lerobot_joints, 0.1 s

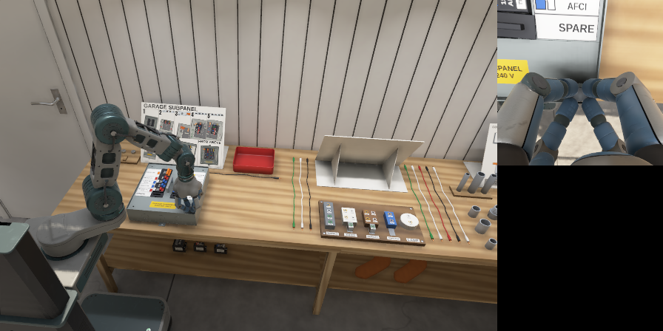R joints 57 0 11 130 0 39 76, 310 -383 895, 0 0 -100, -68 -73 0, 14, tips 0 -17 158, 17 0 157, 0 16 158, -17 0 158. Torso joints 595. Base. Camera -635 -696 1939, 76 6 -65, 9 -100 1
{"j1.pos": 57.1, "j2.pos": -0.2, "j3.pos": 11.1, "j4.pos": 130.3, "j5.pos": -0.2, "j6.pos": 38.7, "j7.pos": 76.4, "grip.pos": 9, "thumb_x.pos": 0.0, "thumb_y.pos": -16.5, "thumb_z.pos": 157.7, "index_x.pos": 16.7, "index_y.pos": 0.0, "index_z.pos": 157.3, "middle_x.pos": 0.0, "middle_y.pos": 16.5, "middle_z.pos": 157.6, "ring_x.pos": -16.9, "ring_y.pos": 0.0, "ring_z.pos": 157.9, "t1.pos": 595.4, "forward.pos": 0.0, "left.pos": 0.0, "turn_left.pos": 0.0}

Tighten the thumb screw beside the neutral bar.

{"j1.pos": 53.7, "j2.pos": 4.9, "j3.pos": 11.8, "j4.pos": 130.1, "j5.pos": -0.2, "j6.pos": 38.2, "j7.pos": 103.4, "grip.pos": 8, "thumb_x.pos": 0.0, "thumb_y.pos": -16.1, "thumb_z.pos": 157.4, "index_x.pos": 16.2, "index_y.pos": 0.0, "index_z.pos": 157.0, "middle_x.pos": 0.0, "middle_y.pos": 16.5, "middle_z.pos": 157.3, "ring_x.pos": -13.9, "ring_y.pos": 0.0, "ring_z.pos": 157.0, "t1.pos": 594.8, "forward.pos": 0.0, "left.pos": 0.0, "turn_left.pos": 0.0}
